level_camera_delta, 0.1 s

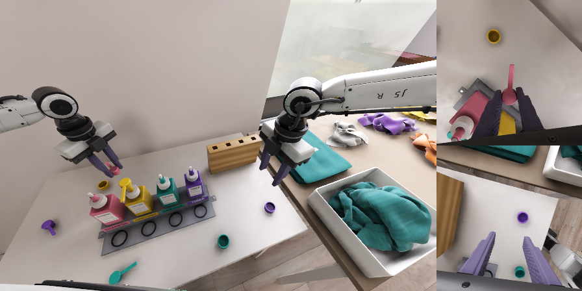R 164 391 265, 0 100 0, 42 0 -91, 54. L -369 423 305, 0 100 1, 38 -1 93, 28. Base. Camera 588, 0 70 71, 100 0 0

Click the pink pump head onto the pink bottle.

R500500500 L502484484499458499490 B500500500
